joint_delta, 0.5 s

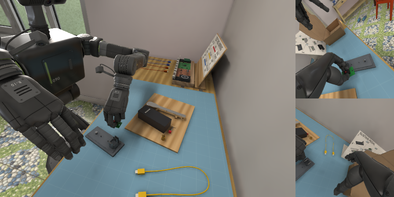R joints 106 63 -59 114 -101 99 -134, 476 -289 236, 0 0 -100, 100 0 0, 96, tips 15 -12 123, 21 106 124, 4 106 125, -13 107 122, -28 104 102. L joints 92 16 -73 95 86 -69 -3, 464 -92 85, 0 0 -100, -18 98 0, 9, tips 15 -34 124, 23 -58 126, 7 -59 125, -10 -43 56, -22 -41 51. Torso joints 184. Base. Camera 725 -391 495, -30 73 -61, 91 42 5

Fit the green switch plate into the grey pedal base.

R501499500501500501502500 L458409491406554495294491t502486495i498509497m499506497r500501500l501500501 B500500500
